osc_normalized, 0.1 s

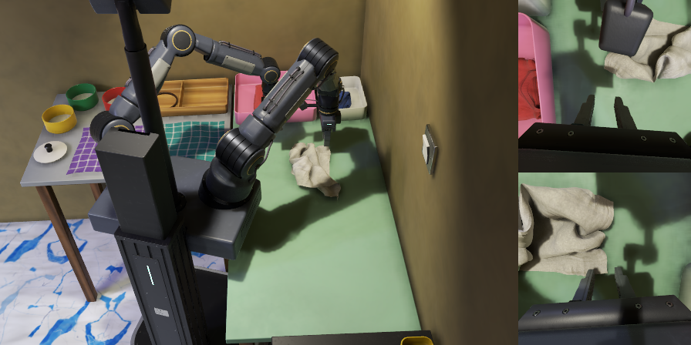R 487 -361 39, -4 2 -100, 95 30 -4, 33. L 456 -199 107, 4 -12 -99, -96 -26 0, 33. Base. Camera -1072 -673 1368, 69 25 -68, 29 -95 -6

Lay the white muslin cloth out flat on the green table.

[-0.005, 0.001, -0.033, 0.000, 0.000, 0.000, 0.39, 0.000, 0.000, 0.000, 0.000, 0.000, 0.000, 0.40, 0.000, 0.000, 0.000]
